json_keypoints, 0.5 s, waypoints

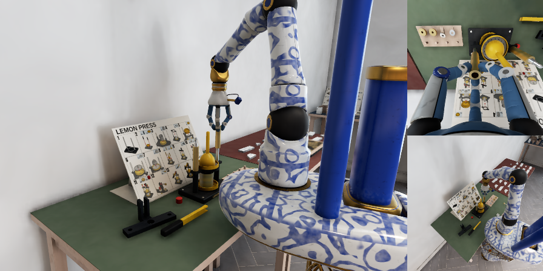R 352 -243 255, -2 1 -100, 71 71 0, 16, tips 0 -16 146, 13 7 147, -14 9 146. Base. Camera -20 778 493, 38 -89 -24, -92 -40 2
{"arm": {"points": [354.6, -244.3, 375.4, 339.9, -255.5, 255.5, 365.0, -230.4, 255.3], "thumb": [0.0, -15.5, 146.4], "index": [13.4, 7.3, 146.6], "middle": [-14.0, 8.6, 146.1]}, "base": [0.0, 0.0, 0.000]}

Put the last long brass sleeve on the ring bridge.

{"arm": {"points": [354.1, -243.6, 318.8, 345.1, -249.8, 198.9, 359.6, -235.3, 198.8], "thumb": [0.0, -3.0, 140.3], "index": [-2.8, -4.2, 136.6], "middle": [0.3, -0.9, 137.7]}, "base": [0.1, 0.1, 0.000]}
